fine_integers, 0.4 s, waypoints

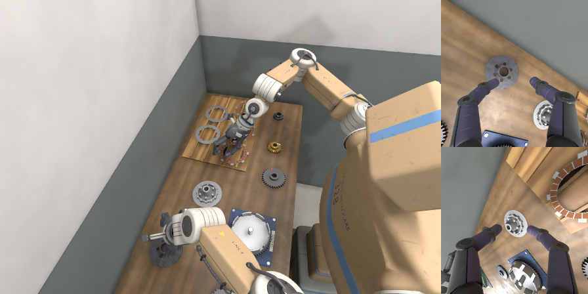R 480 -240 146, 51 30 -81, -69 -42 -59, 44, tips 0 -31 146, 0 30 146. L 609 98 143, 48 -13 -86, 36 -87 33, 54, tips 0 36 146, 0 -35 147. Base. Camera 360 302 896, 14 -60 -79, -99 -16 -5
47955,-24038,14641,-22316,12662,-4199,4400,0,-3055,14575,0,3005,14646,60870,9817,14318,27396,6474,6669,5427,0,3563,14612,0,-3524,14672,0,0,0

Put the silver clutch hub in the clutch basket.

49803,-20712,13913,-25429,7537,-5800,4401,0,-3083,14555,0,2953,14682,63451,10140,13118,29200,1648,9946,5411,0,3512,14600,0,-3565,14684,13,4,1
